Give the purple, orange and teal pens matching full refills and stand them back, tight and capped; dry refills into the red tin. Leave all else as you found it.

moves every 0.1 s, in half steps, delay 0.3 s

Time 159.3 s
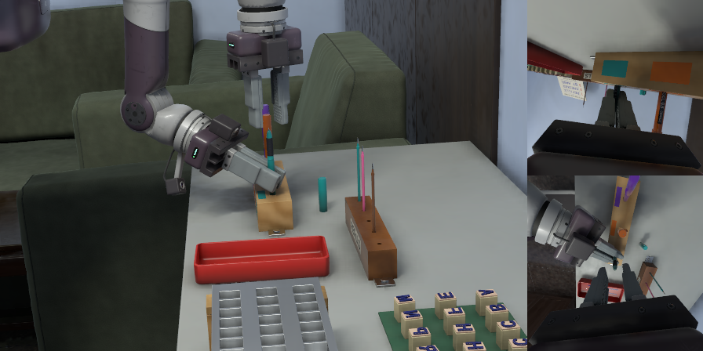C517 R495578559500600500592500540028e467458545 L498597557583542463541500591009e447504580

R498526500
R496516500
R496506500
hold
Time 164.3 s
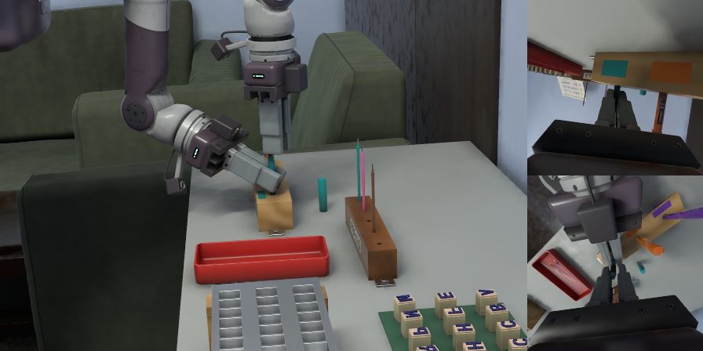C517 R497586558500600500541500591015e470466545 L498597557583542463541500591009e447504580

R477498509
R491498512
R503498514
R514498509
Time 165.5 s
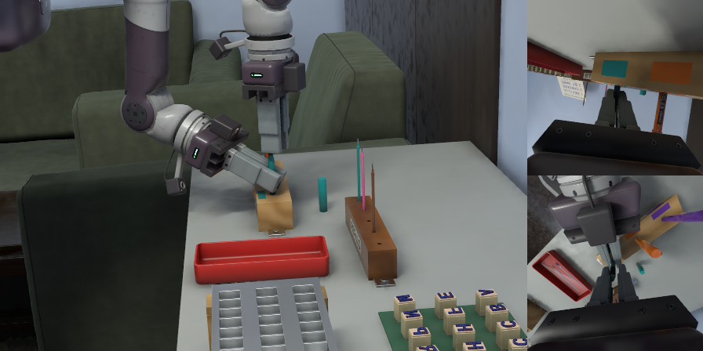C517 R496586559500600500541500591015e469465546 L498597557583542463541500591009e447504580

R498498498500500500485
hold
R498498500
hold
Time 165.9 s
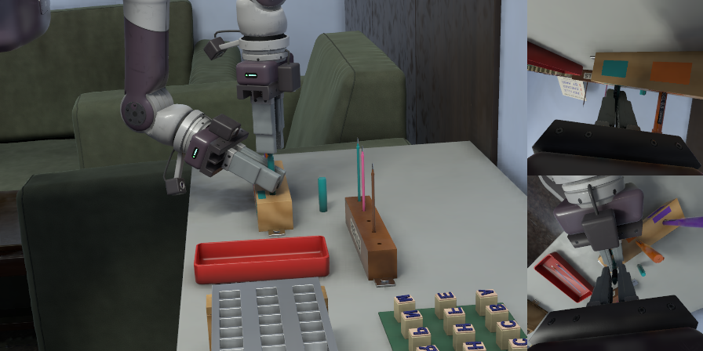C517 R495586559500600500541500591008e469465546 L498597557582542462541500591009e447504580

R498498502500498500500
R498498502500482500500
R498498500500466500500
R498496500500452500500
R498496500500444500500
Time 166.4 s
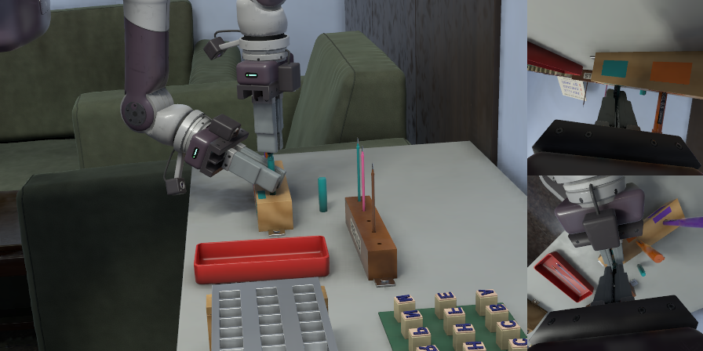C517 R495586559500600500536500593008e469465546 L498597557583542463541500591009e447504580

R498496500500452500500
R498496500500466500500
R498498500500480500500
hold
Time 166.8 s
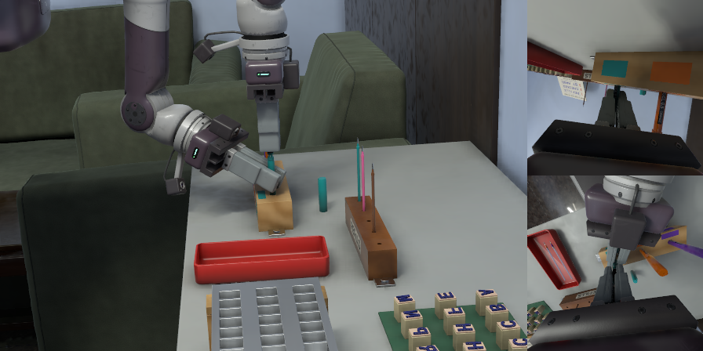C517 R495586559500600500499500600008e469464546 L498597557583542463541500591009e447504580

hold
R498492502
R498486502
R498472500
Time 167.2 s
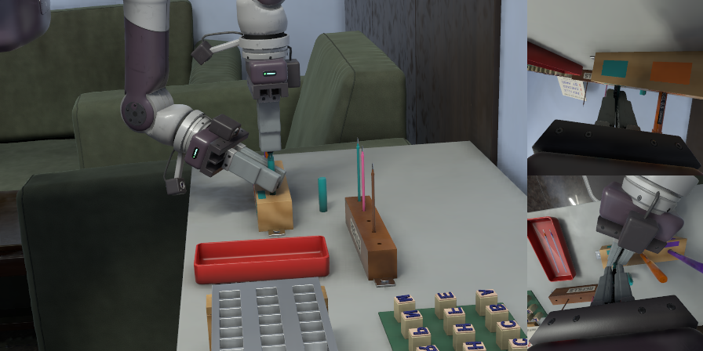C517 R495586559500600500490500599008e469464546 L498597557582542463541500591009e447504580

R498458500
R498446500
R500440504500502500500
R507448516500506500500
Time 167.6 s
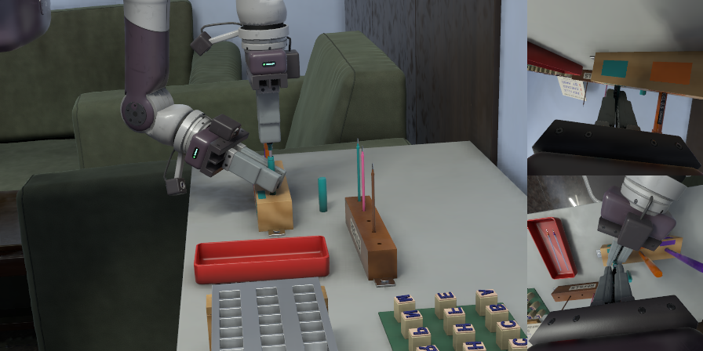C517 R495580559500600500490500599008e467459545 L498597557583542462541500591009e447504580

R518464531500512500500
R535488550500522500500
R546510565500530500500
R545536563500534500500
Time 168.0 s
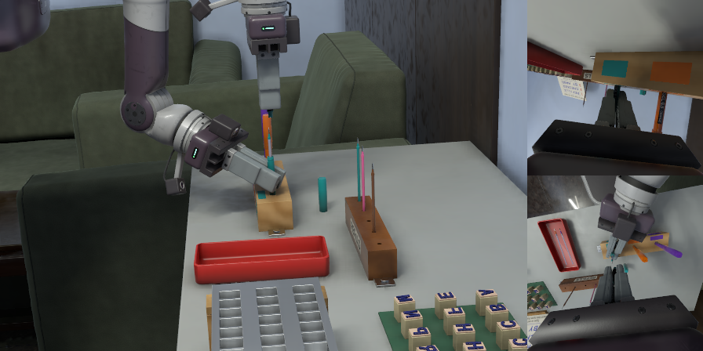C517 R497569562500600500495500600008e464452545 L498597557583542463541500591009e447504580

R537558554500536498500
R530576544502536496500
R524590537502536498500
R520592529502534498500
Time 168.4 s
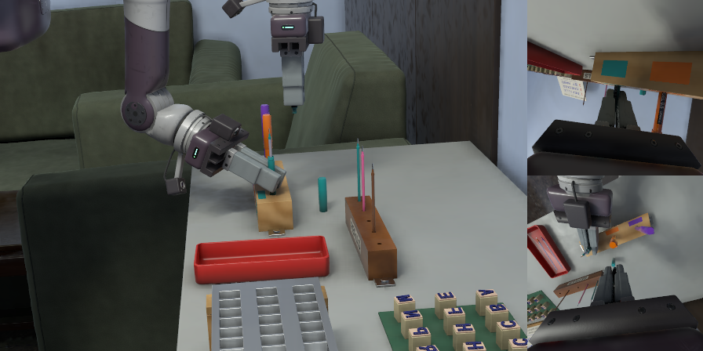C517 R507576575499600499520501598008e469465553 L498597557582542463541500591009e447504580

R519592525502534496500
R513584519502528496500
R505572510500520498500
R500554504500514498500
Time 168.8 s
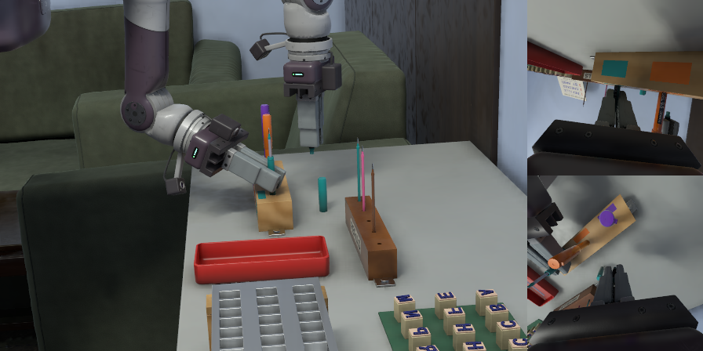C517 R512596582499600499545501589008e473487557 L498597557582542463541500591009e447504579

R498538500502508498500
R498520500
R500508500
hold
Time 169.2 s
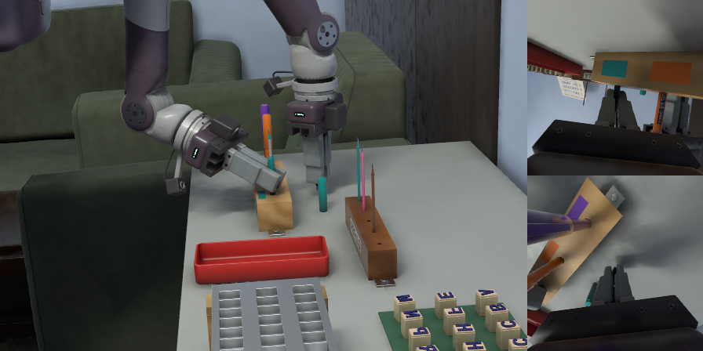C517 R512609584500600500555500583008e473501558 L498597557582542462541500591009e447504579

hold
R498502500
hold
R498504500
hold
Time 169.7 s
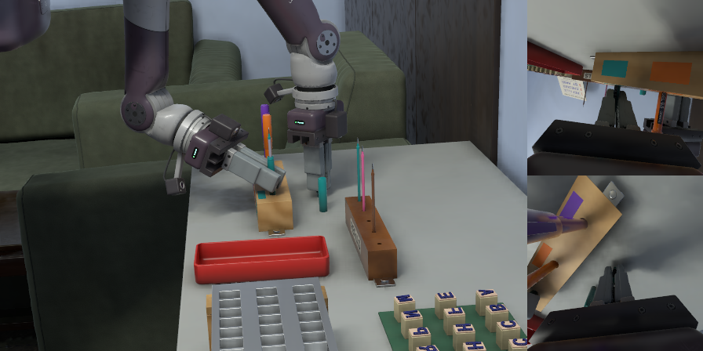C517 R513610584500600500556500583008e473502558 L498597557583542462541500591009e447504580

hold
R498498500
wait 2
R498498500
R498498500500500500510
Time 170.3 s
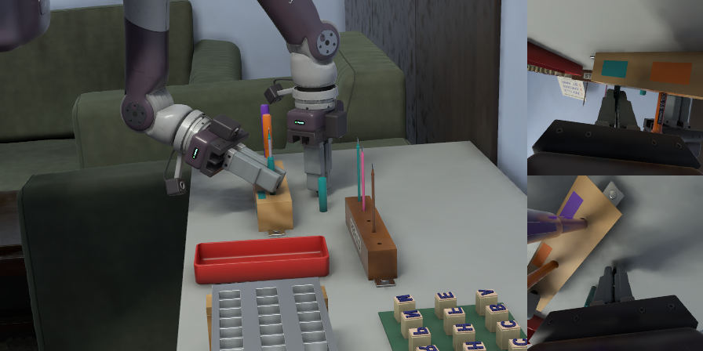C517 R513610584500600500556500583008e473502558 L498597557582542462541500591009e447504580

R498498500500500500505
hold
hold
R498498500500500500507
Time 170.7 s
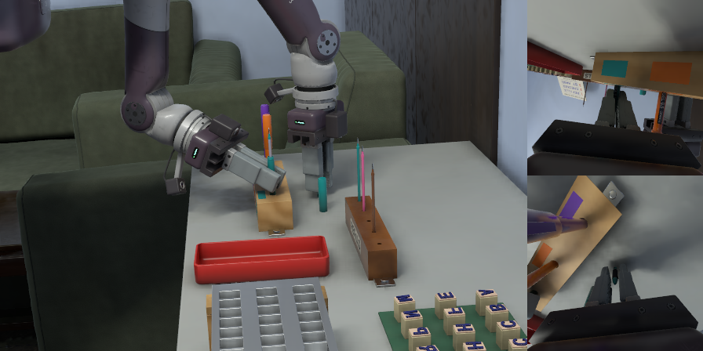C517 R513610584500600500556500583014e473502558 L498597557583542462541500591009e447504580

R498490500500498500500
R496480500500494500500
R496460498500488500500
R494434496500482500500
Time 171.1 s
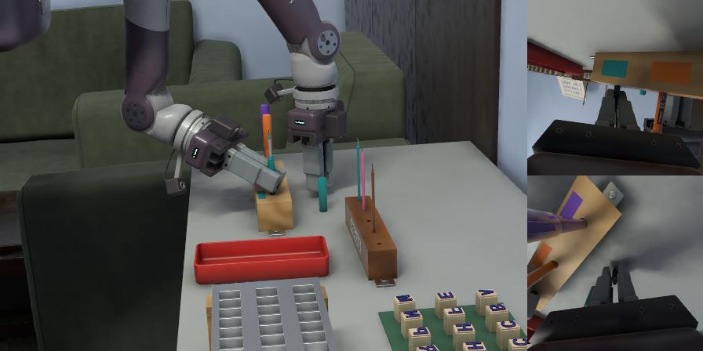C517 R513610584500600500555500583020e473501558 L498597557583542462541500591009e447504580

R489422489498476500500
R485418481498470500500
R479420475500466500500
R476422469500464502500
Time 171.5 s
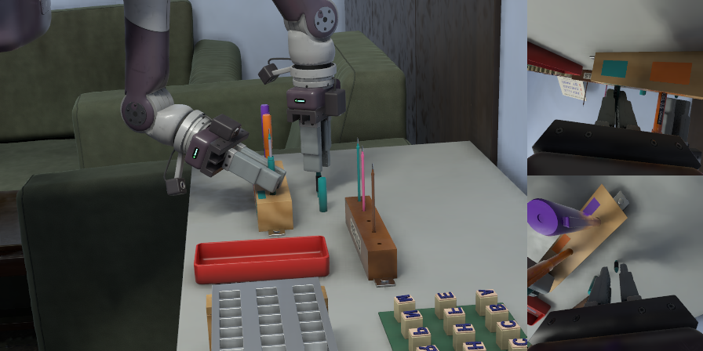C517 R512597583500600500543500590020e473487557 L498597557583542462541500591009e447504580

R472428464498464502500
R468436460498464502500
R463452452498464502500
R457474441498464502500
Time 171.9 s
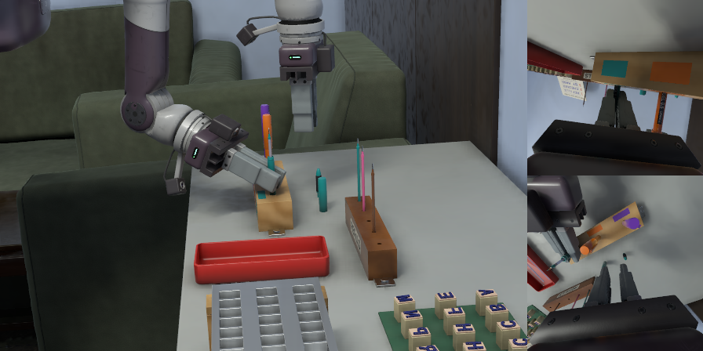C517 R508582577501600501521499598020e471473554 L498597557583542462541500591009e447504580

R457490441500464502500
R459502446500466502500
R470508460498476500500
R483508479498486500500
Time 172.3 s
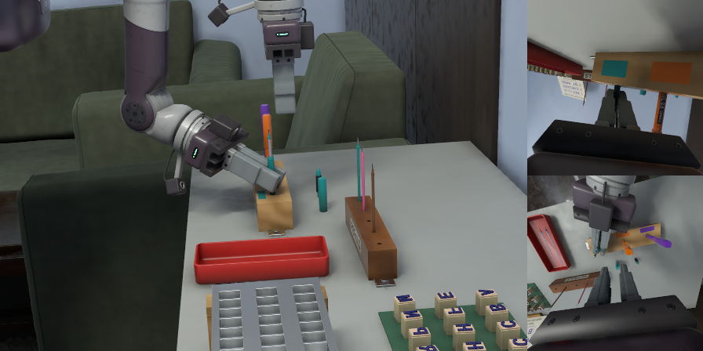C517 R499574565500600501490499599020e466457547 L498597557583542462541500591009e447504580

R492504494
R496500500500498500500
R498498500
hold
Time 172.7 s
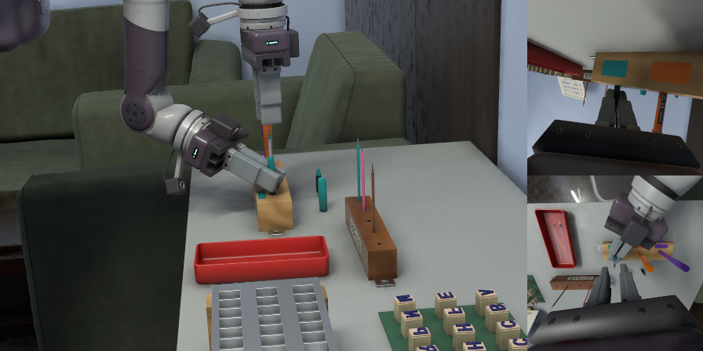C517 R495576559500600500478500597020e466456544 L498597557583542463541500591009e447504580

hold
R498502500
R498506500
R498512500
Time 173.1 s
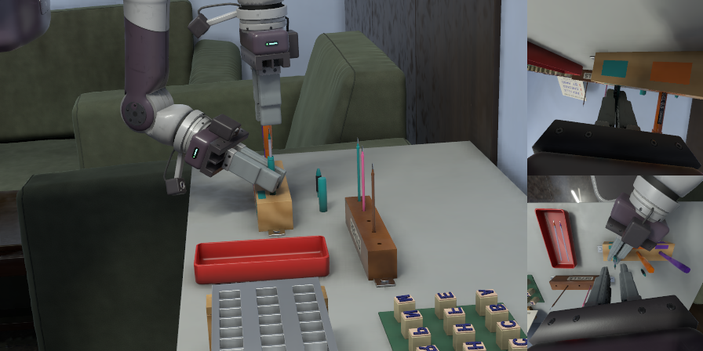C517 R495576559500600500477500597020e466456544 L498597557583542463541500591009e447504580

R498522500
R498528500
R500528500500500500500
R498522500
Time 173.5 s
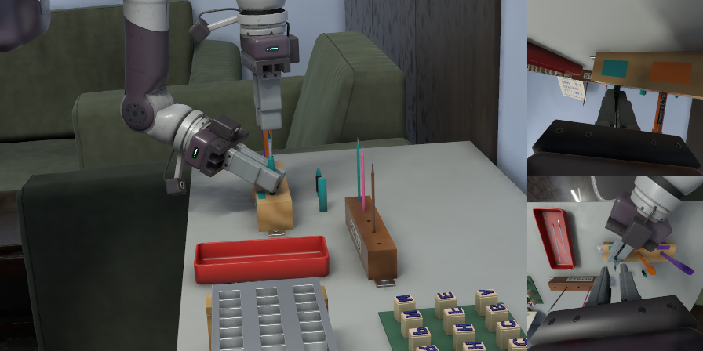C517 R495579559500600500477500597020e467459545 L498597557583542463541500591009e447504580

R498514502
R498506502
hold
hold
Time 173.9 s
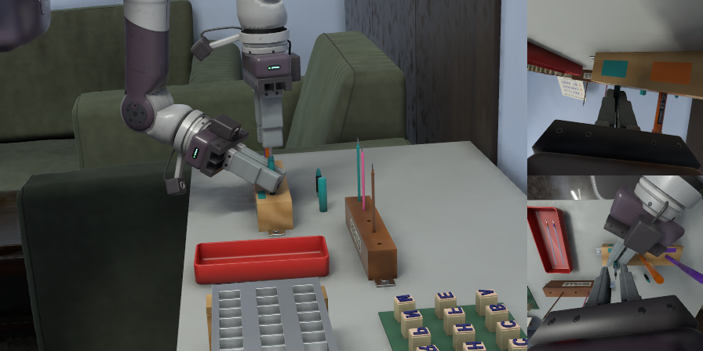C517 R495584559500600500477500597020e469463545 L498597557582542463541500591009e447504580

R498498500500500500480
hold
hold
hold
hold
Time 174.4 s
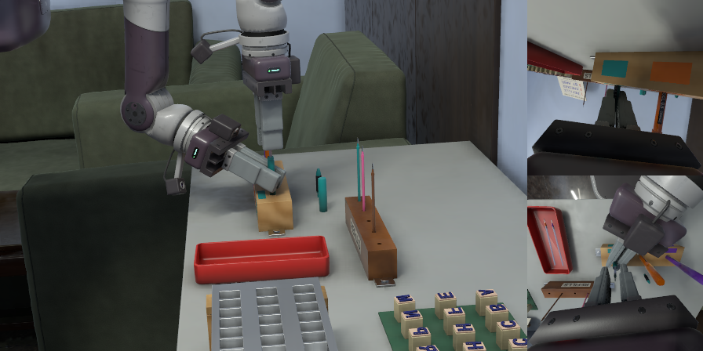C517 R495585559500600500477500597003e469464545 L498597557583542463541500591009e447504580

hold
R498496500
R498490500
R498476500
R498460502
R498442502
R498428502 L498498500500500500521
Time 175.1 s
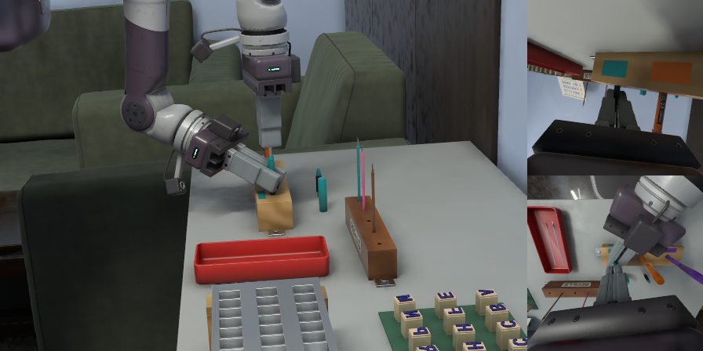C517 R495583559500600500477500597002e468461545 L498597557582542462541500591009e447504580

R496426500
R498430500 L496496502
R500448500 L484492507
R498466500 L471486514
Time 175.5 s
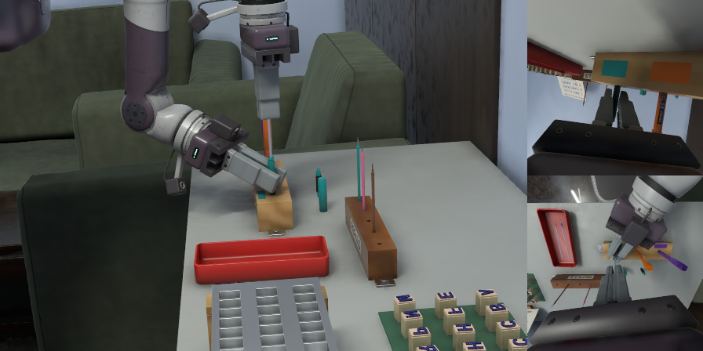C517 R495572559501600500477500597002e464453543 L498597557582542462541500591029e447504580

R498482502 L459478520
L453474521
L461480518
L473488512
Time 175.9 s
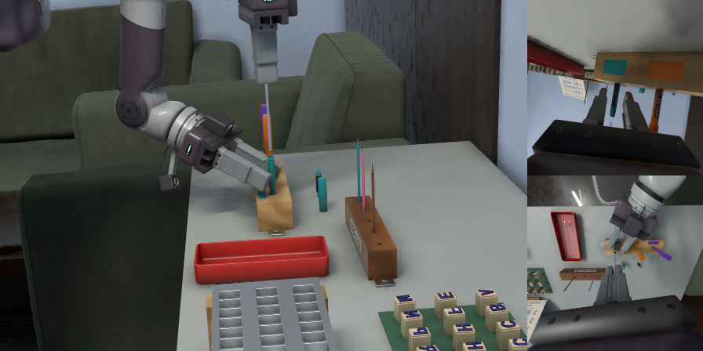C517 R495560559500600500477500597002e459445541 L494595559582542463541500591030e447501580

L486494507
L496498502
hold
hold
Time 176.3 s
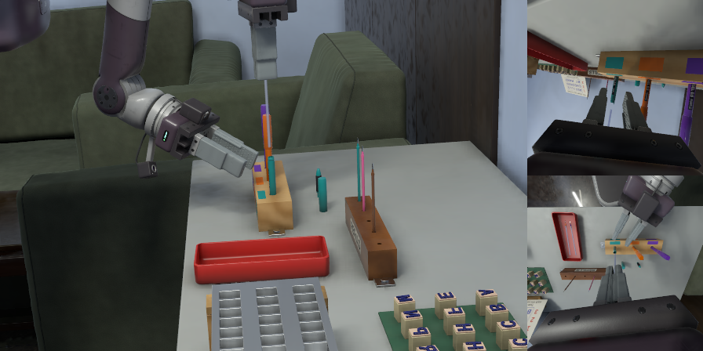C517 R495560559500600500477500597002e459445541 L486592563582543462541500591030e445499581

R500498498500496496500
R504496492503494490500
R509496486507488484500
R511496481507484476500
R511500477508486472500
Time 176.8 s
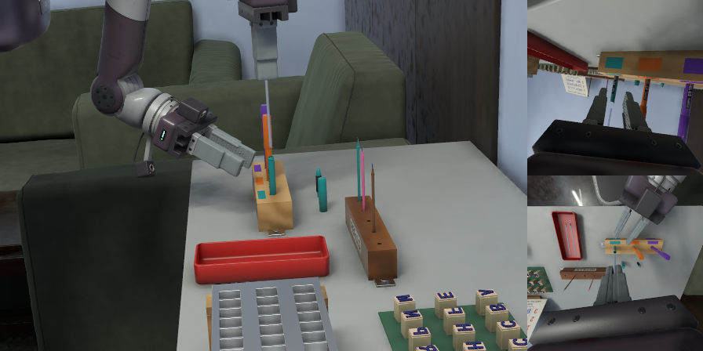C517 R495560559502600501475500597002e459444540 L487592563582542462541500591030e445499581

R506504472510490471500
R498510468510496469500
R490516459510504467500
R485520455510510467500
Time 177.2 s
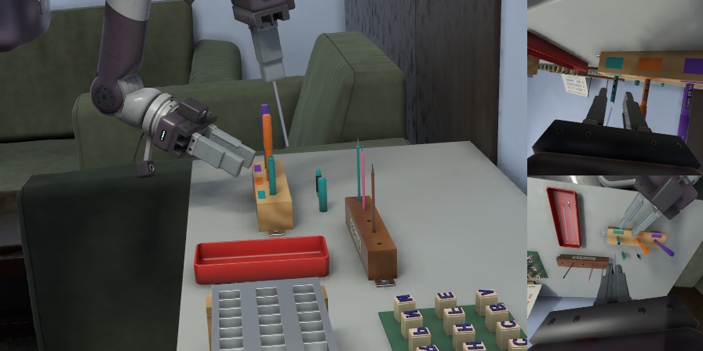C517 R498560554520598508465499594002e456442536 L486592563582542462541500591030e445499581

R481524453510512467500
R479532447508514468500
R477540439508518468500
R478548433506522470500
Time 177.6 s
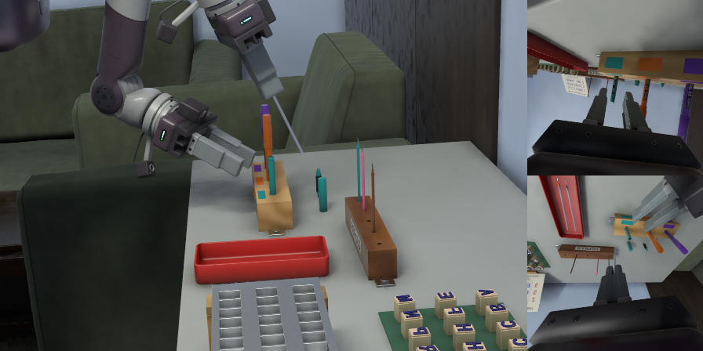C517 R497563546540590514468500595002e455444532 L487592563582542462541500591030e445499581

R476556427503524474500
R474556424503526476500
R474550430501524476500
R479538449499518482500
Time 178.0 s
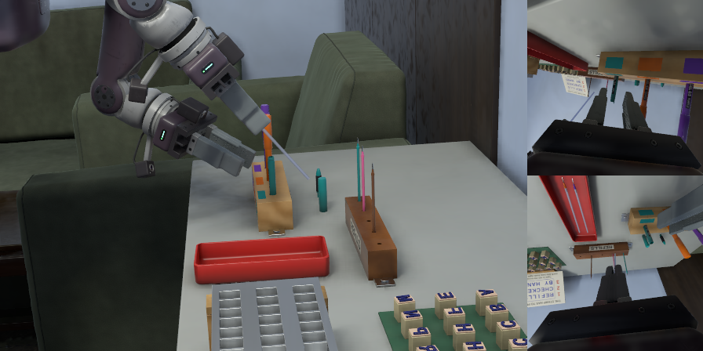C517 R492574531564576511482500598002e462464524 L487592563582542462541500591030e446499581

R486524467501514488500
R491512483e489522489
Re490504497 L498498502
hold
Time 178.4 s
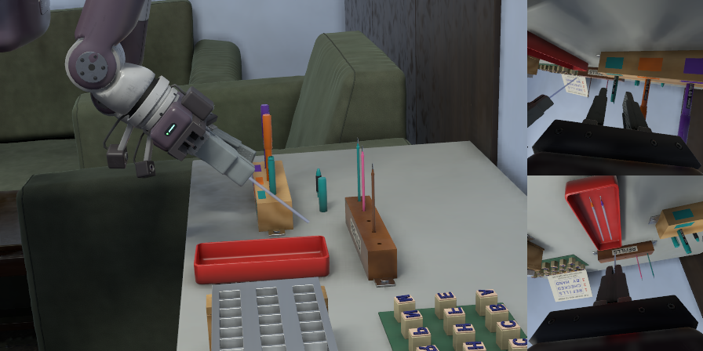C517 R487584517575566502497500600002e463481516 L487592562582542462541500591030e445499581

hold
hold
hold
R496504502500500496500
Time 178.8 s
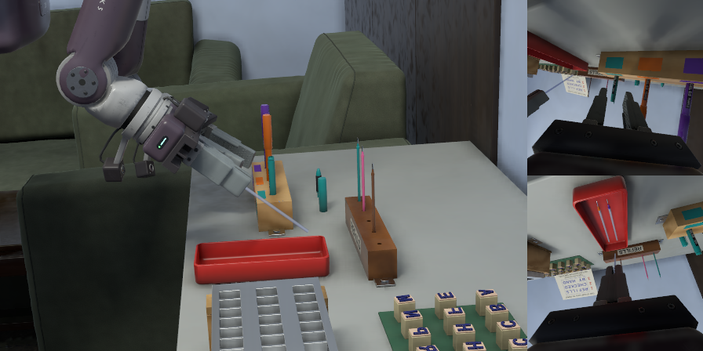C517 R487585516576564500500500600002e462482515 L487591563582542462541500591030e445499581

R496512502500500494500
R494520500499500490500
R492528500499500486500
R490532501501500482500
R488534501501500482500
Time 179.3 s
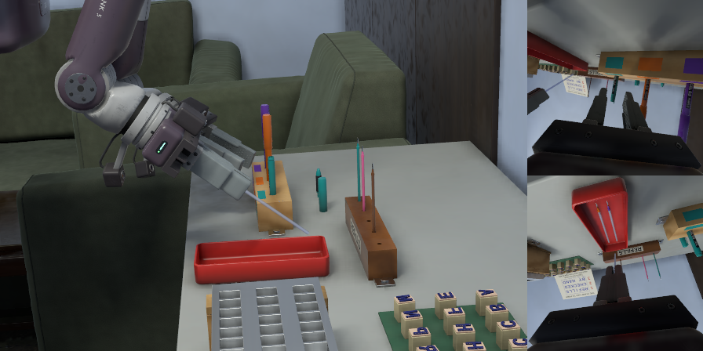C517 R487587516579562500500500600002e462487515 L486591563582542462541500591030e445499581

R488534501499500482500
R488532501499500484500
R490522501501500488500
R492512502500500492513
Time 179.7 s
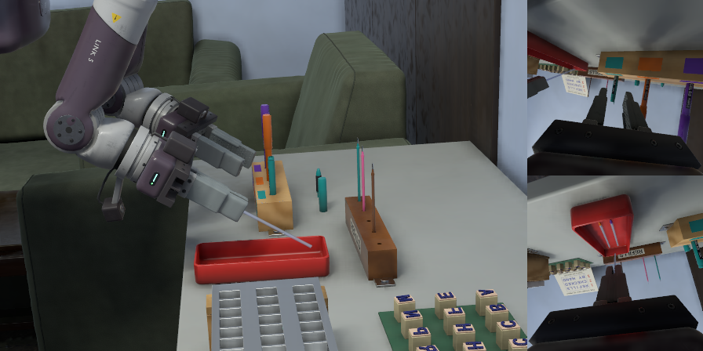C517 R485595516586551500500500600002e459503515 L487591563582542463541500591030e445499581

R496504502e506514500
Re508504498
hold
hold
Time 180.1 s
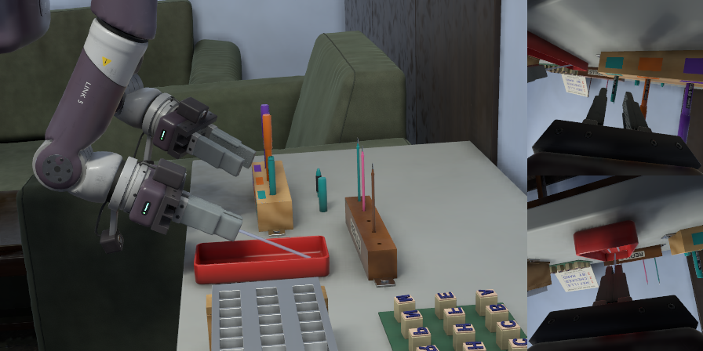C517 R483600516590544500500500600016e456510515 L487591563582542463541500591030e445499581

R498494500500500506500
R498486502499500512500
R498476504499500520500
R502468506500498528504
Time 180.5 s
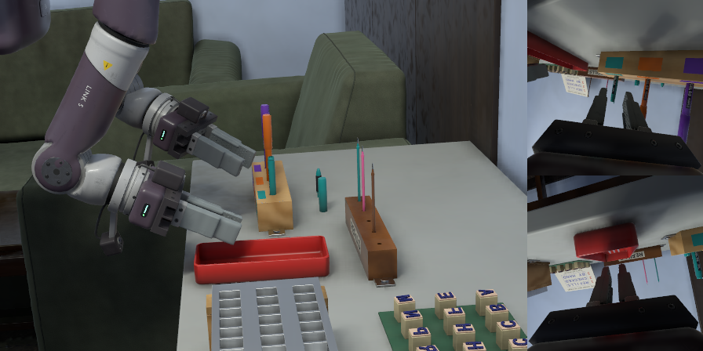C517 R483600516590544500499500600015e458510515 L487591563582542462541500591030e445499581

R513462515500494534500
R525458523498492536500
R536456534498490534500
R544454539498488534500
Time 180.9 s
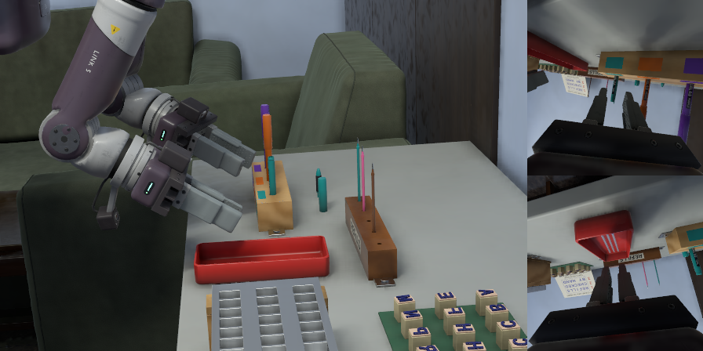C517 R484594517580560501498500600019e462492516 L487591563582542462541500591030e445499581

R548454539498488536500
R548454541496488536500
R548458541494486534500
R550464541492484532500
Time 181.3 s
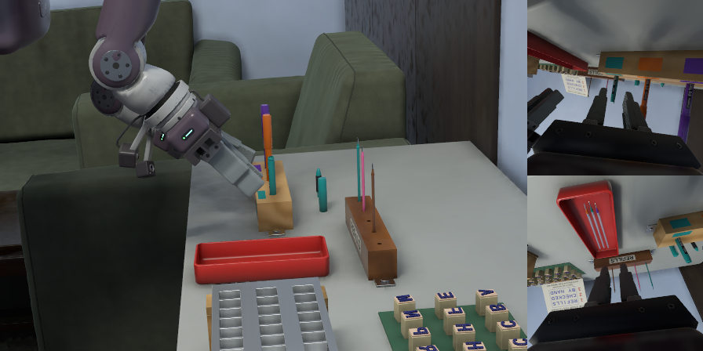C517 R493585524562579506490500600019e464468522 L487591563582542462541500591030e445499581

R556476541490482529500
R558486543490478527500
R558490545491476526500
R556494543489474523500
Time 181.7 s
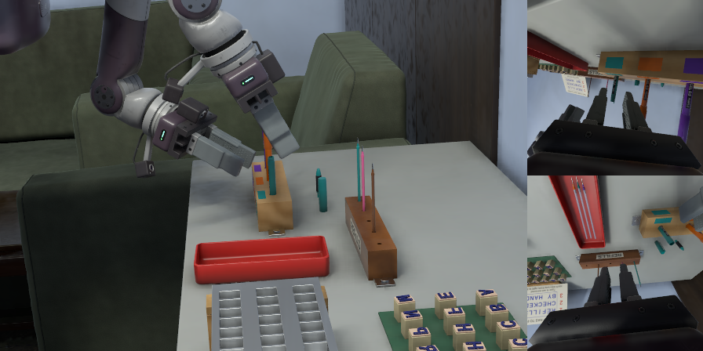C517 R504577533540592507479502598019e465456526 L486591563582542463541500591030e445499581

R554496543491474524500
R552496541491476524500
R540502532491476522500
R525510521493476520500
